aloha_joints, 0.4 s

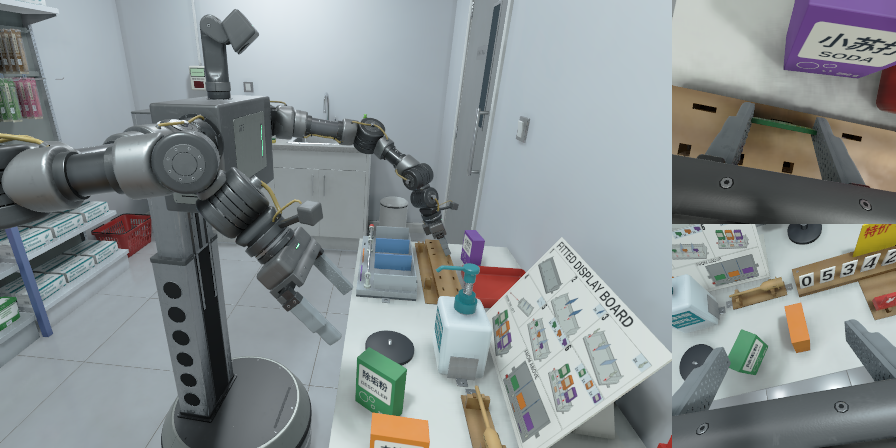R joints 65 97 -57 122 -56 -12 -67, 473 -550 291, 70 0 -72, 0 -100 0, 110. L joints 84 20 -122 58 -39 -8 -44, 735 274 19, 46 2 -89, 5 -100 0, 55. Torso joints 788. Base. Camera 544 -998 607, -15 91 -38, 99 17 1
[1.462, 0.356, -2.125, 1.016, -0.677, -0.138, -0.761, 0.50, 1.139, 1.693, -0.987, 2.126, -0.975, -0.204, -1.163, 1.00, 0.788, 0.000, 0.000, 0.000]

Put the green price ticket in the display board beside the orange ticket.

[1.487, 0.367, -2.117, 1.047, -0.699, -0.144, -0.751, 0.45, 1.139, 1.695, -0.988, 2.126, -0.973, -0.203, -1.163, 1.00, 0.788, 0.000, 0.000, 0.000]
